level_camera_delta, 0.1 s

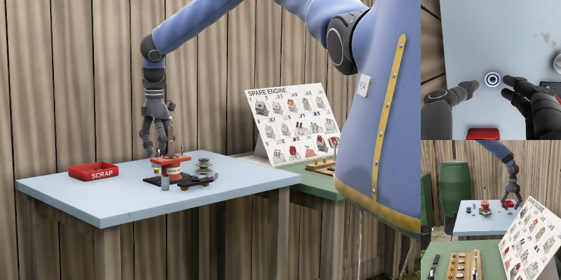R -178 469 2231, 2 100 -2, 64 -3 -77, 46, tips 0 -35 176, 15 34 178, -15 33 178. Base. Camera 1322, 0 19 98, 100 -1 0

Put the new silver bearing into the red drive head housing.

R500504501501500500499t500500500i500500500m500500500 B500500500
